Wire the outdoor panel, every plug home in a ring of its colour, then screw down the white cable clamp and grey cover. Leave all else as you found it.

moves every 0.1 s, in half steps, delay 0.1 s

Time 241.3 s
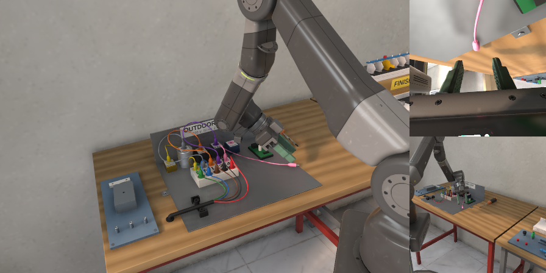C528 R558632453568570480528500596043e532513418

R501510496
R501508496
R500510498
R500512498
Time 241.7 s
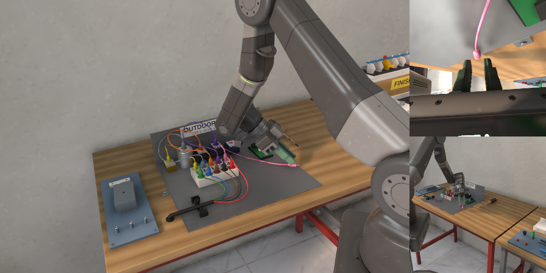C528 R558635453568571480528501596019e532515419

R500514498
R500514498
R500510498
hold
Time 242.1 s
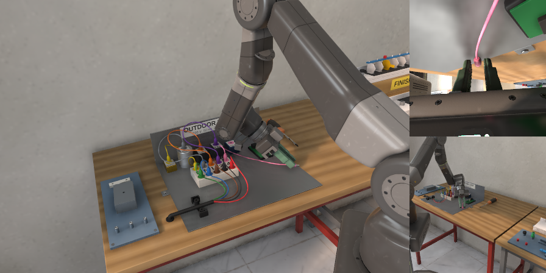C528 R557638453568571480528501596019e531517420

hold
R500500498500500500481
hold
hold
hold
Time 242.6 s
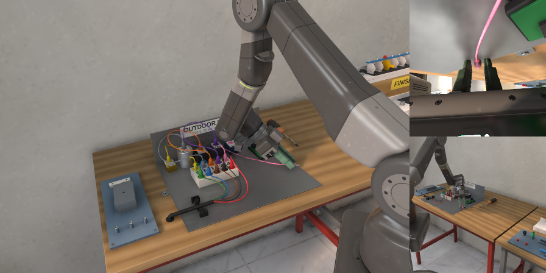C528 R557639453568571480528500596013e530518421

hold
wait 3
R501490496
R498474498500502502500
R485448503496504509500
